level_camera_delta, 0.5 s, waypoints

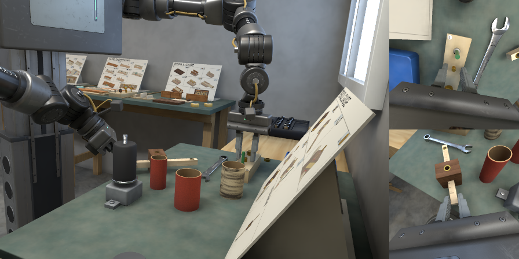R -151 274 756, 68 71 20, 29 -1 -96, 19. L 158 254 808, 0 100 0, -91 0 42, 30. Camera 306, 1 23 97, 100 -6 0

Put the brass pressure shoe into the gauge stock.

R501500501501499501481 L500500500500500500470
